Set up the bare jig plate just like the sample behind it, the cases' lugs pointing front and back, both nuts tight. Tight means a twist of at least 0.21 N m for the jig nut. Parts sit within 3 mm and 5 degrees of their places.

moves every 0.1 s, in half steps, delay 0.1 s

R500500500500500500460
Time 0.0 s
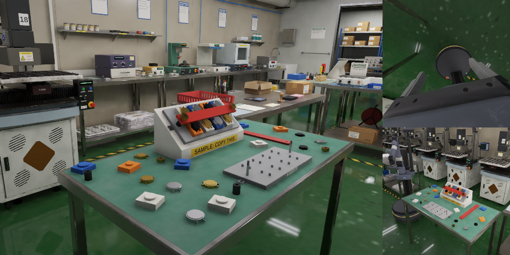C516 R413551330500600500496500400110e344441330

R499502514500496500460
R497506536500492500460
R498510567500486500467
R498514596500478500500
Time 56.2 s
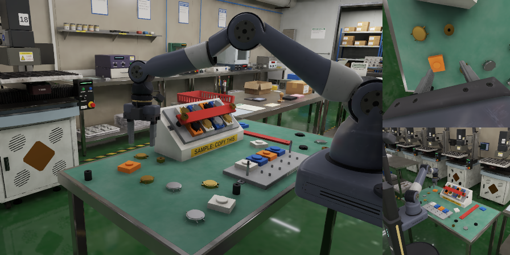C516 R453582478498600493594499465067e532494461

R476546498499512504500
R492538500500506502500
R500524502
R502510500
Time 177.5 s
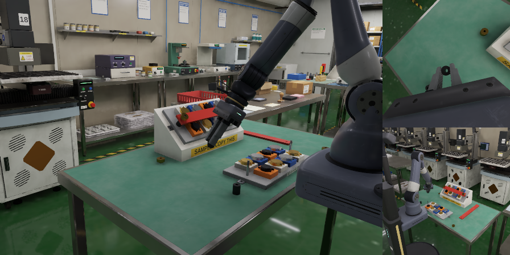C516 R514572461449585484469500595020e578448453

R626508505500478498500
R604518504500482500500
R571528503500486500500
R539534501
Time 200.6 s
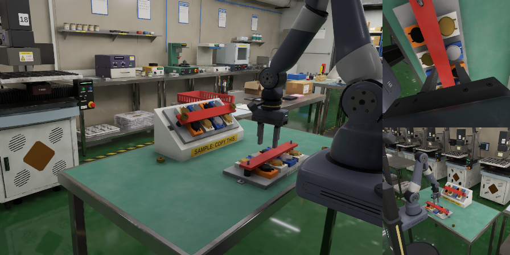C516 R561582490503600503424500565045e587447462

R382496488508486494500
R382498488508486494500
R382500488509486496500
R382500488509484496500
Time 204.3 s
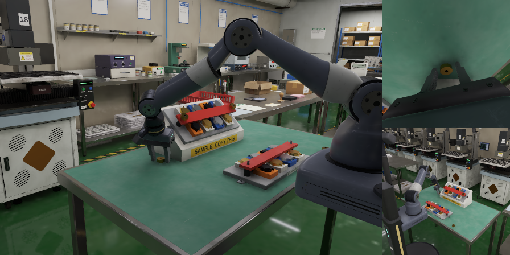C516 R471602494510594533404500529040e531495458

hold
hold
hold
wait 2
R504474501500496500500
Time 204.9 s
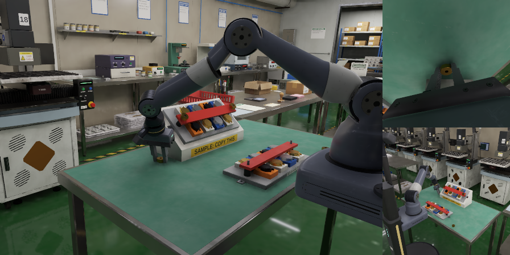C516 R471602493510594533404500529027e531495458

R507446498500488500500
R523416491500476502500
R543402482500468500500
R569410471500462500500
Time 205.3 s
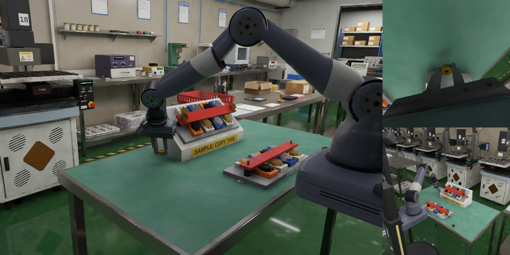C516 R472592493506594533402500520027e536485457

R590430460500460500500
R603454455500460500500
R610472452500460498500
R614486451500460498500
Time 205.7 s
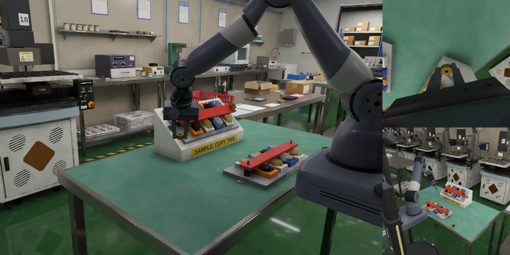C516 R490576485496594534400499490027e554463451

R617494450498462500500
R617498450498460500500
R617500450500460498500
R615502449500460498500
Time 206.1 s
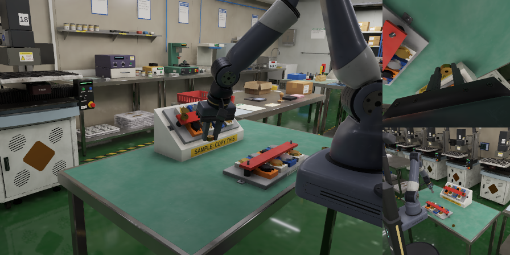C516 R514574475486594531408499461027e572450446

R613506451499462498500
R589516462498468500500
R564528472500476500500
R534532486500486500500
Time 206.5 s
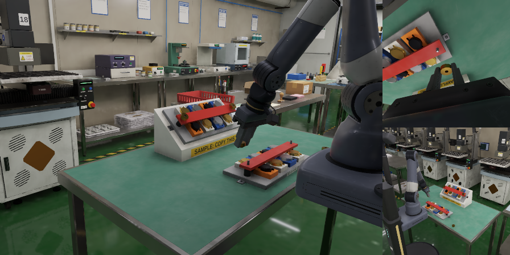C516 R539576464477594526424499435027e587444442

R514530495
R502520500
R500508502
R500500500500500500500
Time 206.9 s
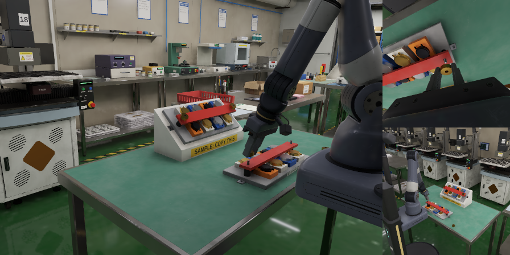C516 R542582463476594525426499432027e582446443

R502500500
hold
hold
hold
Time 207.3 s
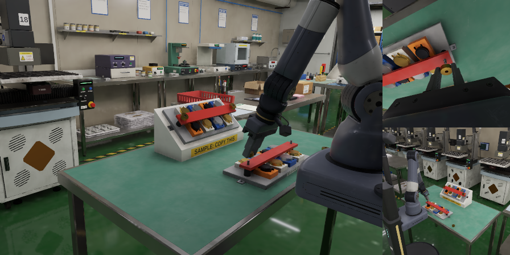C516 R542582463477594525426499432027e581446443

hold
hold
R500498502
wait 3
R502510500
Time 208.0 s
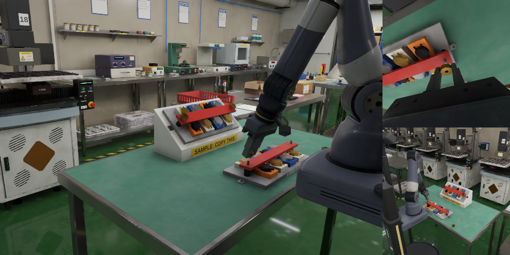C516 R541582463476594525426499432027e581446443

R502518500
R502520500
R502518500
R502516499
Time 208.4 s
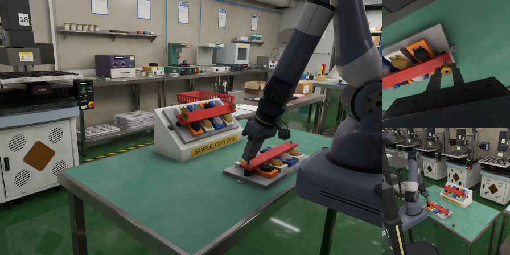C516 R542586463477594525426499432027e575448445

R500512500
R500506500
hold
hold
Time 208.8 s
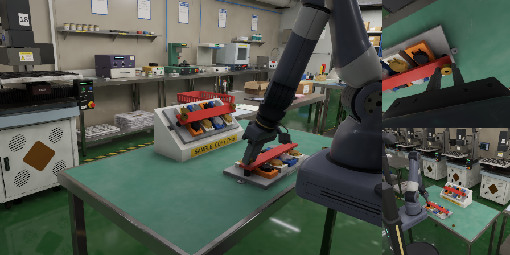C516 R542587462477594525426500432027e573449445

R500500500
hold
hold
hold
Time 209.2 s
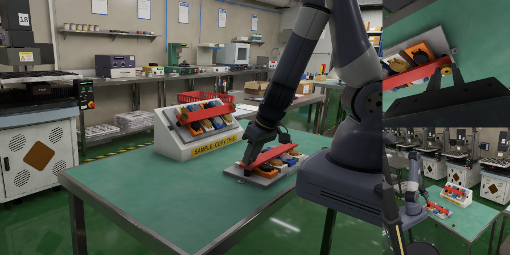C516 R542587462477594525426500432027e574449445

hold
hold
hold
hold
R502500500500500500511
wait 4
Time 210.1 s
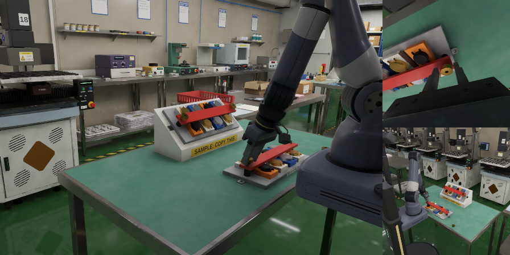C516 R542587462477594525426500432038e573449445

R501500502497500497500
R501502502492500492500
R500504502490500491500
R502502500488500491500
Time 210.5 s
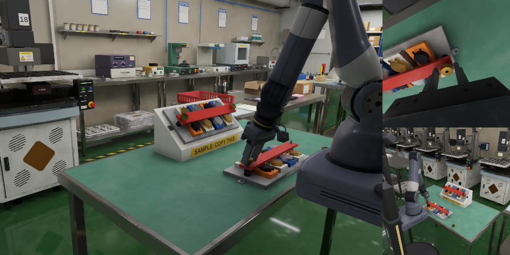C516 R542588463481596521426500433038e574449446

R502502500486500489500
R502500500487500487500
R500500498485498486500
R501500496485498486500
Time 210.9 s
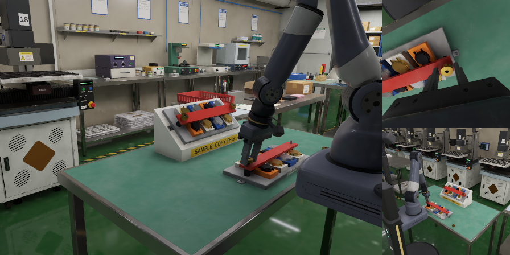C516 R542588463489599513426500433038e574449448

R502502499485500486500
R502500499485500486500
R502500499488486491500
R500500500493466496479
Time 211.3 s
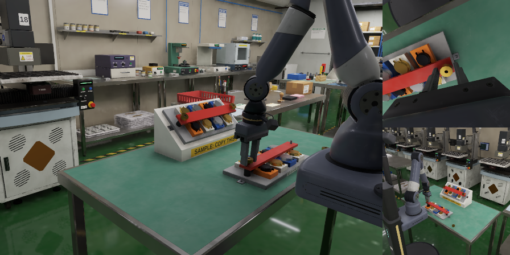C516 R542588463499600502427500431038e573450451

R502498500499468498500
R502498500500484500500
hold
hold
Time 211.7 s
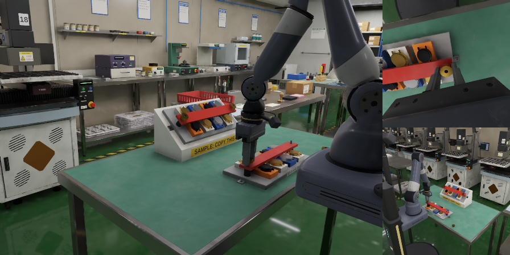C516 R542588463500600500440500420028e572451452

R502498500500500500500
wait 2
R502500499500530500500
R500502500500564500500
R500502500500590500500
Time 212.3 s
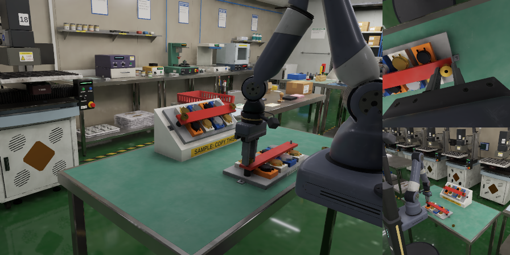C516 R542588463500600500429500430028e572451452

R500502500500604500500
R500502500500610500500
R500502500500610500500
R500502500500612500500
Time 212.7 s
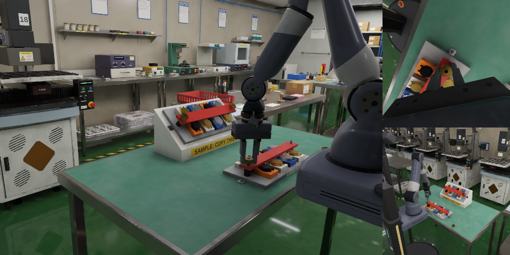C516 R542588463500600500400500509027e572451452

R500502502500612500500
R500502502500612500500
R500502502500612502500
R500502502500610502500
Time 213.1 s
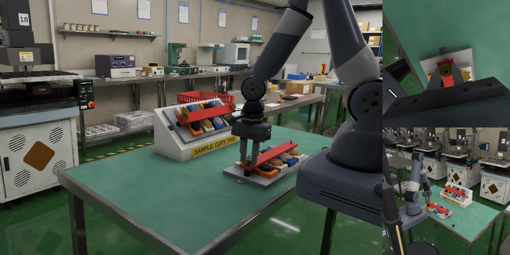C516 R542588463500600500431500573027e572451452

R500502502500610500500
R500502502500614500500
R500502502500610500500
R500502502500610500500
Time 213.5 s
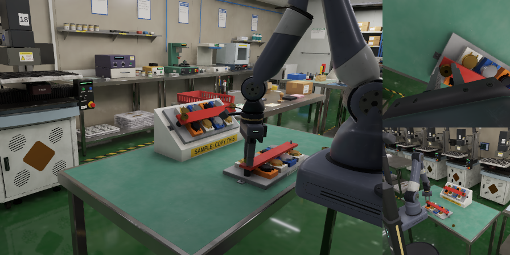C516 R542589463500600500517500599027e572451452

R501502502500612500500
R501502502500612500500
R501502502500612500500
R501502502500612500500
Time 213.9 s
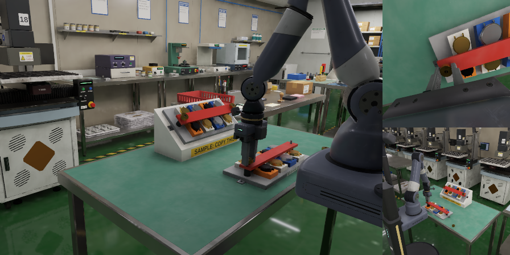C516 R542589463500600500578500563027e572451452

R501502502500612500500
R501502502500612500500
R501502502500610500500
R501502502500612500500
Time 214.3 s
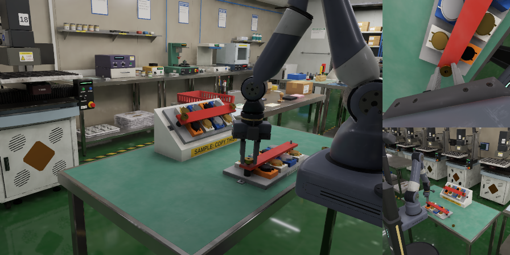C516 R542589463500600500599500485027e572451452

R502502500500612500500
R502502500500610500500
R502502500500610500500
R502502500500612500500
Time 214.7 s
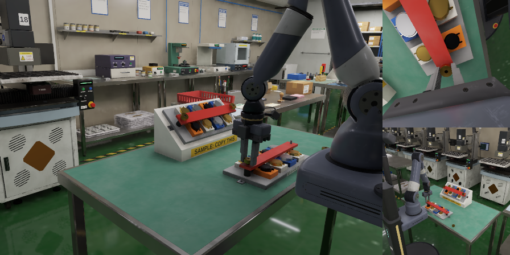C516 R542589463500600500556500417027e572451452

R502502500500606500500
R502502500500580500500
R502502500500552500500
R502502500500524500500
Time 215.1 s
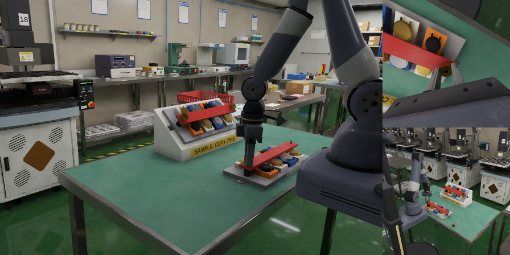C516 R542589463500600500492500400027e572451452

R502502500500508500500
hold
hold
R502502500500500500510
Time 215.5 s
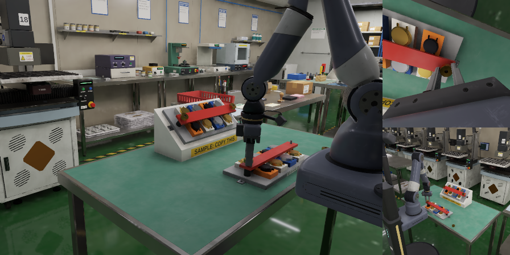C516 R542589463500600500485500401027e572451452

R502502500500500500509
hold
hold
R502498500500484500500
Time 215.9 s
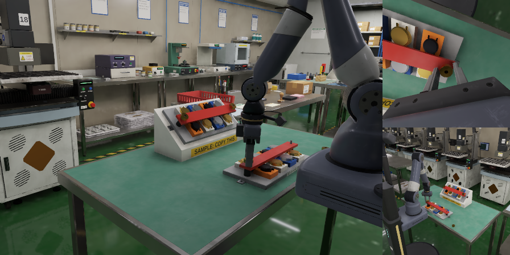C516 R542589463500600500485500401036e572451452

R502498500500454500500
R502498500500422500500
R502498500500400500500
R502498500500388500500
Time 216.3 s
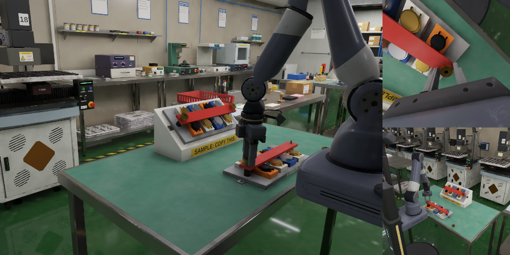C516 R542589463500600500528500404036e572451452

R501498502500382500500
R501500502500378500500
R501500502500382500500
R502500500500380500500
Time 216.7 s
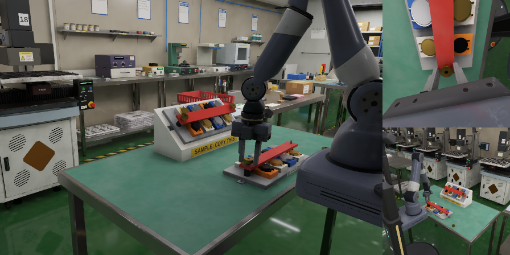C516 R542589463500600500591500460036e572451452

R500498500500380500500
R500498500500380500500
R500500502500382500500
R500500502500380500500
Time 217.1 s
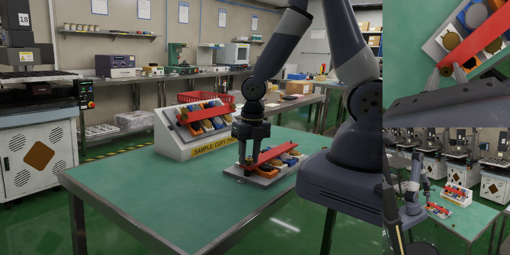C516 R542589463500600500589500546036e572451452

R500500500500380500500
R500498500500380500500
R502498500500380500500
R502500500500384500500
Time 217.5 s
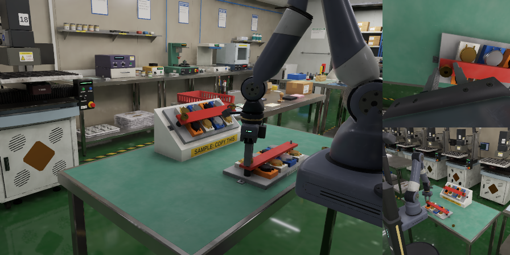C516 R541589463500600500520500598036e572451452

R502500499500380500500
R500500498500382500500
R500498498502380500500
R502500500502382500500
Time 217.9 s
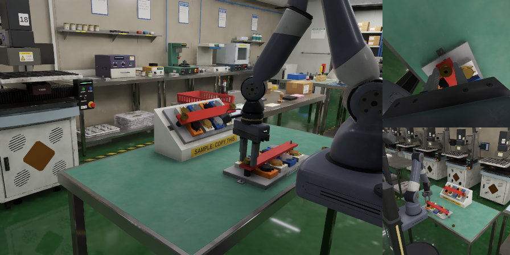C516 R541589463500600500437500578036e572451452

R502500500500380500500
R502500500500382500500
R502498500500382500500
R502498499500380500500
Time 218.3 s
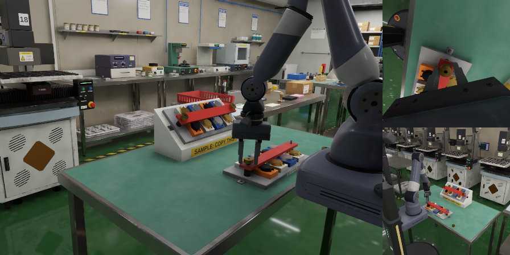C516 R541589463500600500400500499036e572451452

R502500500500382500500
R502500500500402500500
R502498500500430500500
R502498500500462500481
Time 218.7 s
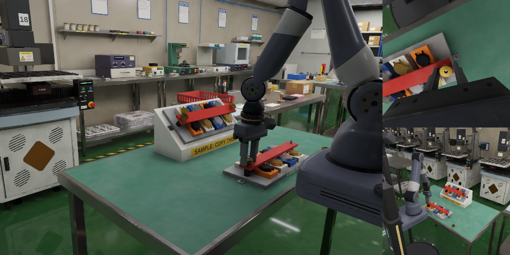C516 R542589463500600500430500429036e572451452

R502500500500486500500
R502500500
hold
R500500500500518502500
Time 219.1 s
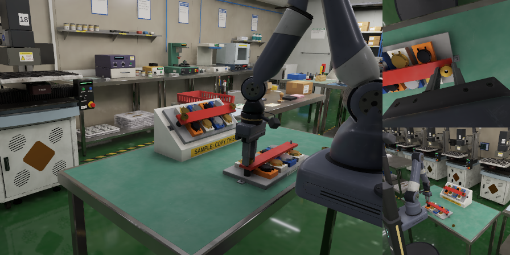C516 R542589463500600500438500422029e572451452

R500500500500546502500
R500500500500576500500
R500500500500602500500
R500500500500616500500
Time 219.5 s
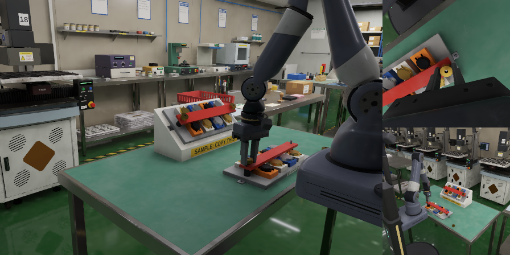C516 R542589463500600500411500454029e572451452

R500500500500618500500
R500500500500620500500
R500500502500620500500
R500500502500620500500
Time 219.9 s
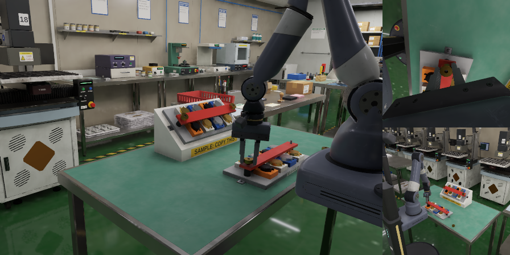C516 R542589463500600500408500539029e572451452

R500500502500620500500
R500500502500618500500
R500500502500618500500
R500500502500618500500
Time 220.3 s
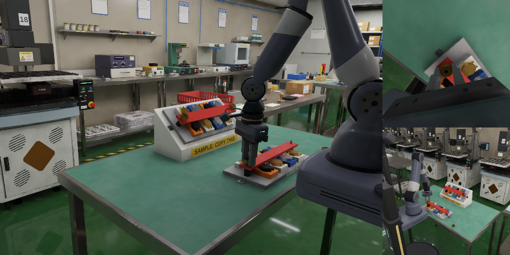C516 R542589463500600500473500596029e572451452

R500500502500618500500
R501500502500620500500
R501500502500620500500
R501500502500620500500
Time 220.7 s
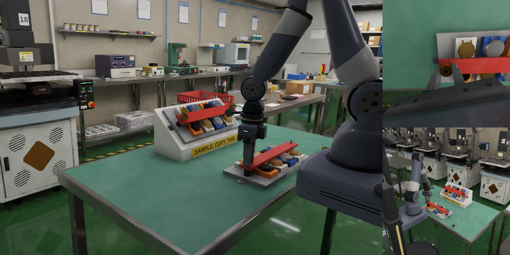C516 R542589463500600500557500582029e572451452

R501500502500620500500
R501500502502620500500
R501500502502620500500
R501500502500618500500
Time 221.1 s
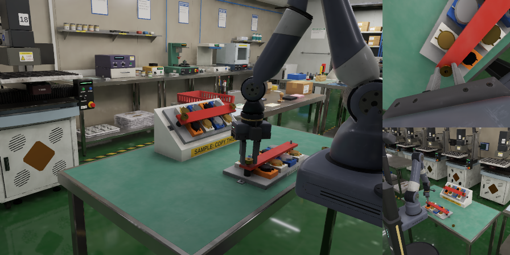C516 R542589463500600500600500495029e572451452

R502500500500618500500
R502500500500620500500
R502500500500620500500
R502500500500618500500
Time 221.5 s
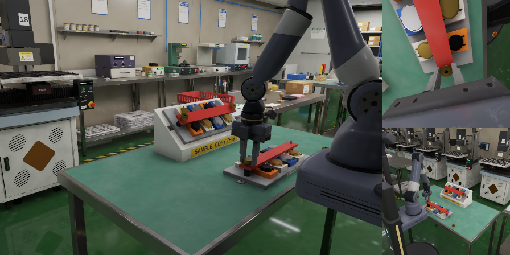C516 R542589463500600500559500420029e572451452

R502500500500618500500
R502500500500598500500
R502500500500568500500
R502500500500538500500
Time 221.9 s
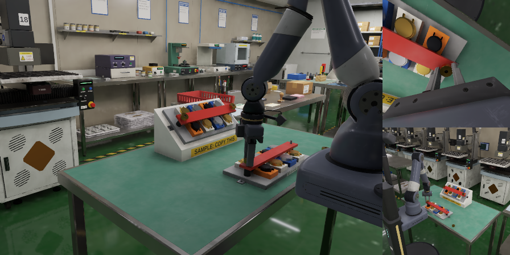C516 R542589463500600500492500400029e572451452

R502500500500514500500
hold
hold
R502500500500500500510
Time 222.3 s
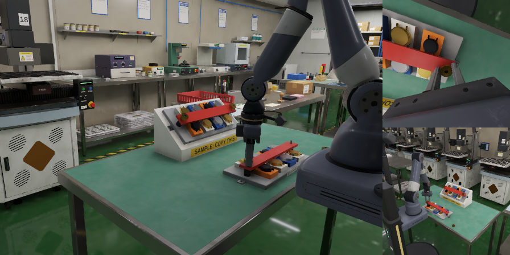C516 R542589463500600500485500401029e572451452

R502500500500500500507
hold
hold
R502498500500496500500
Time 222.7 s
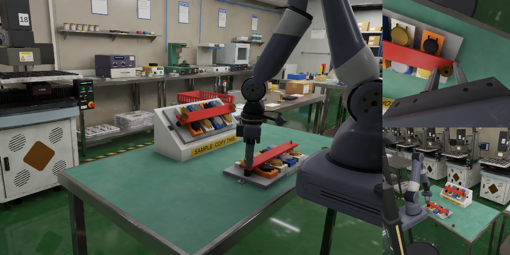C516 R542589463500600500485500401036e572451452

R502498500500470500500
R502500500500438500500
R502500500500410500500
R502500500500390500500
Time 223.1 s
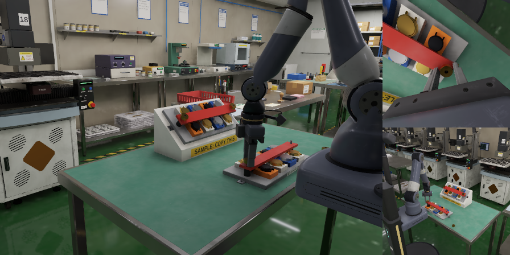C516 R542589463500600500527500404036e572451452

R501498502500382500500
R501498502500382500500
R500500502500382500500
R500500500500382500500
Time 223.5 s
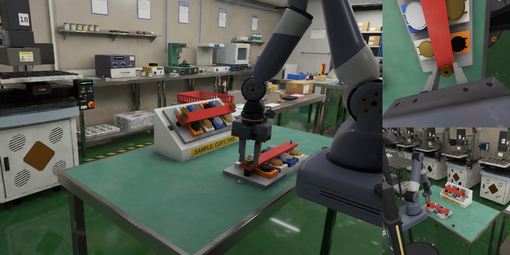C516 R542589463500600500587500450036e572451452

R502500500500382500500
R502498500500382500500
R500498502500382500500
R500500502500380500500
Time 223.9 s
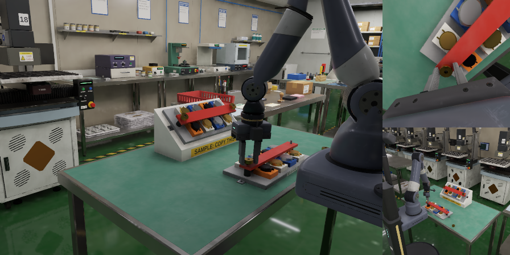C516 R542589463500600500594500535036e572451452

R500500500500378500500
R500500500500380500500
R500498500500382500500
R502498500500382500500
